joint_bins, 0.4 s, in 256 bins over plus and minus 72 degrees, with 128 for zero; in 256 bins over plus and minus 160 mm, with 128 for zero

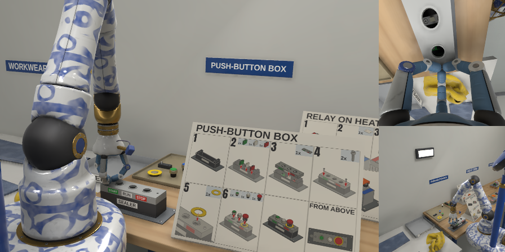R joints 0 22 14 130 -11 30 -106, 390 74 64, -1 -1 -100, -63 78 0, 5, tips 0 -10 133, 9 5 133, -9 5 133. Torso joints 582. Base. Camera -470 -409 468, 94 26 -23, 28 -96 3

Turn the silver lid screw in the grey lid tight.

131 128 131 128 127 128 117 0 128 132 125 124 127 124 132 125 124 128 128 128 128
